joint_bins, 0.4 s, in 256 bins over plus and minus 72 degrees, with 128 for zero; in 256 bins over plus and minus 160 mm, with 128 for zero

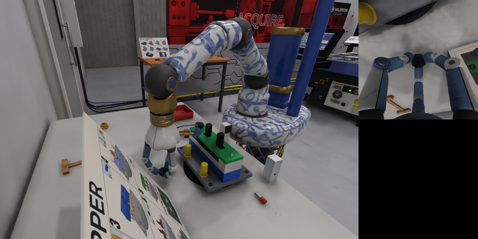R joints -9 51 -5 62 4 67 -19, 653 73 36, 0 0 -100, 92 40 0, 23, tips 0 -19 147, 16 10 147, -17 11 147. Torso joints 486. Base. Camera 899 411 394, -60 -67 -44, -75 66 2

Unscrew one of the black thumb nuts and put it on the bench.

128 130 128 129 128 125 128 14 127 127 129 130 129 129 126 130 129 128 128 128 128
